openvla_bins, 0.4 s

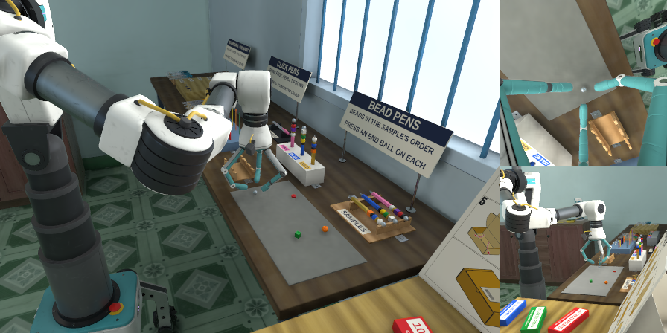R 14 74 951, 0 89 46, -78 -29 56, 43, tips 0 -28 167, 24 14 167, -24 14 167. Base. Camera 506, 0 -89 -46

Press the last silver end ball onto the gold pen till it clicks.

128 141 136 128 128 128 43 128 134 128 123 125 128 132 126 128 128 128 128
